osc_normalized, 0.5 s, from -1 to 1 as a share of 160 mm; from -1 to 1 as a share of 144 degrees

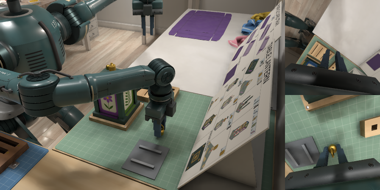R 557 -42 21, 0 0 -100, 4 100 0, 25. L 382 281 204, 0 0 -100, 91 42 0, 18. Base. Camera 761 -589 563, -35 74 -57, 91 41 -3

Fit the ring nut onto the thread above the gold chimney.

[-0.086, 0.022, 0.657, 0.001, -0.001, 0.027, 0.73, 0.000, 0.000, 0.000, 0.000, 0.000, 0.000, 0.68, 0.000, 0.000, 0.000]
